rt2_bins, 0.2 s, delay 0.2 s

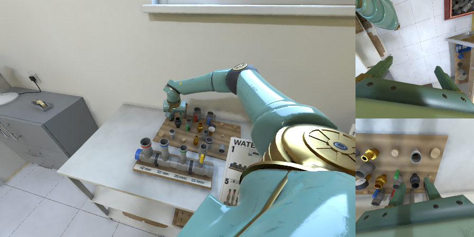R 536 -486 141, 14 -20 -97, 77 63 -1, 48. L 212 580 529, 0 0 -100, 0 100 0, 110. Base. Head -46 40. Camera 106 -61 642, 53 -55 -64, -72 -70 0

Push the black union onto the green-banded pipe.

0 136 115 121 128 128 128 144 128 128 128 128 128 128 0 128 128 128 128 128
